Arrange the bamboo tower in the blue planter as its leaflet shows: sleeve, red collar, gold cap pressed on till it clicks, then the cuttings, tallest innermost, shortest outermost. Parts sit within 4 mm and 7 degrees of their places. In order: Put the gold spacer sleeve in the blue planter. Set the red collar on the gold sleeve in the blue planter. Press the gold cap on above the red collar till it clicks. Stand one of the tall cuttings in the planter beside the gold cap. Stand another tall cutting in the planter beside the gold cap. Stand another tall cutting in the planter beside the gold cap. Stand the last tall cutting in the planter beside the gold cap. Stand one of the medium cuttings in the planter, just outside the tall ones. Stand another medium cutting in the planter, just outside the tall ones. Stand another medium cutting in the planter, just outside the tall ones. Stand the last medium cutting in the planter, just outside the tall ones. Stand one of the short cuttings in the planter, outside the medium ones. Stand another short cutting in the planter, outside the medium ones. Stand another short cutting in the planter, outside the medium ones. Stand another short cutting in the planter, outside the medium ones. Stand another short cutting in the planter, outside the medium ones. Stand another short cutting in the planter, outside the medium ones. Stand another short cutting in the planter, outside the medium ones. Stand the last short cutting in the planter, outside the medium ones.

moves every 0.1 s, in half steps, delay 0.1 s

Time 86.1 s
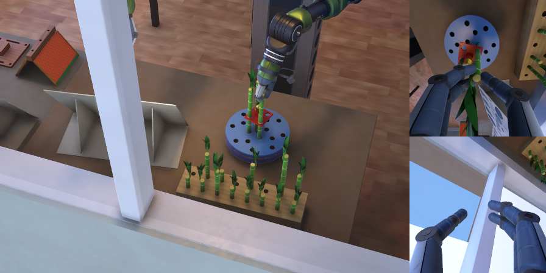C551 R435767542484576437593532516034t500474646i512525647m488525647e487784642 L538839566489599507451501413006t500513646i512489647m488491647e610793641

Lt500506500i500493500m500492500
Lt500504500
Li500496500
hold
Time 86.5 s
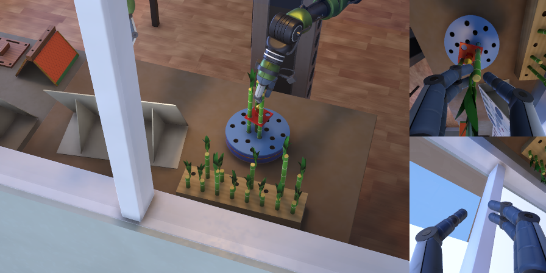C551 R435767542484576437593532516034t500474646i512525647m488525647e487784642 L538839566489599508451501413017t500518646i512483647m488484647e610793641

Li500500499
hold
hold
L506486500t500505500i500496500m500495500
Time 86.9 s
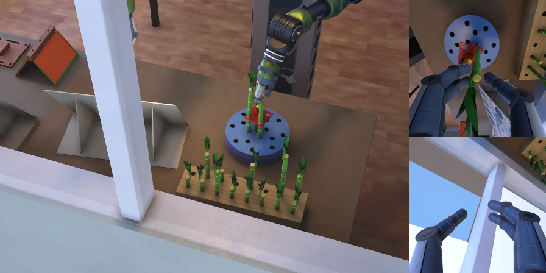C551 R435767542484576437593532516034t500474646i512525647m488525647e487784642 L538839566489599507451501413019t500519646i512482647m488482647e610793641

L510472497t500511500i500489500m500489500
L514456495i500490500
L514450495
L514444495
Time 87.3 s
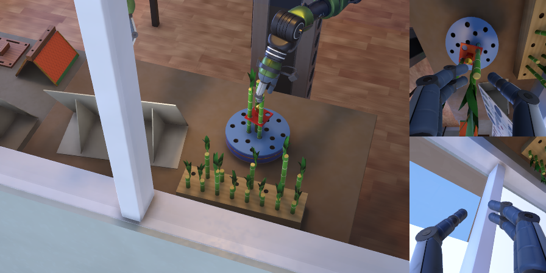C551 R435767542484576437593532516034t500474646i512525647m488525647e487784642 L539835565489599507451501413035t500527646i512474646m488475647e610793642

L514444495t500499500i500499500m500501500
L514452495t500497500i500502500m500503500
L512462497502500498500i500503500
L514476497502498496500i500502500
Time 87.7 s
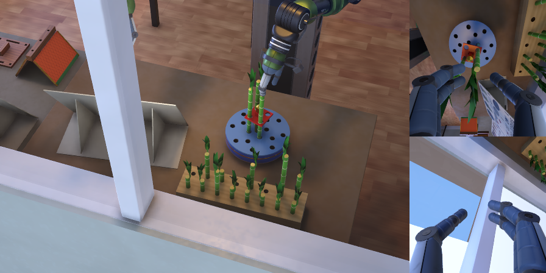C551 R435767542484576437593532516034t500474646i512525647m488525647e487784642 L541826564488599507451501413039t500529646i512472646m488473647e609793641

L516486497502496496500t500498500i500502500m500502500
L521498490502492494500t500499500m500501500
L525504480502486494500
L527504462499478492500
